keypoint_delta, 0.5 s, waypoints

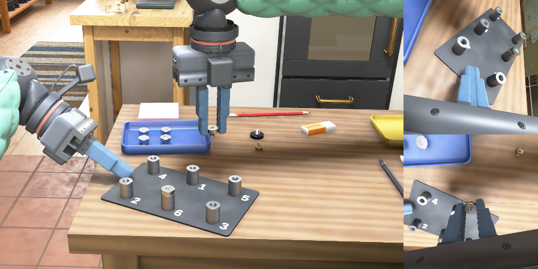R 20 327 715, 1 100 -1, 97 -1 25, 17. L -112 388 679, 80 58 -15, 2 -28 -96, 0. Camera 1227, 1 43 90, 100 -1 0

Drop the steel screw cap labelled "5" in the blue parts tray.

R462537582522499527477499477 L501503500499502501499502501
